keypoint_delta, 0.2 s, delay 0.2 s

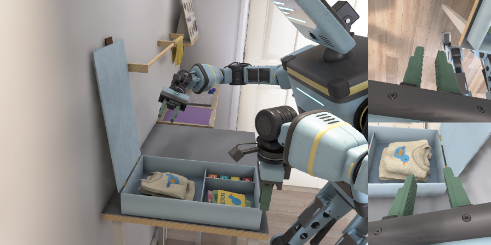R -50 441 1126, -25 44 -86, -94 -32 11, 39. L 211 469 650, 0 100 0, 15 0 99, 18. Base. Camera 648, 1 38 92, 100 -4 0

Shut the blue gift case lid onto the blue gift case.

R481505503474459483475474506 L500500500 B500500500
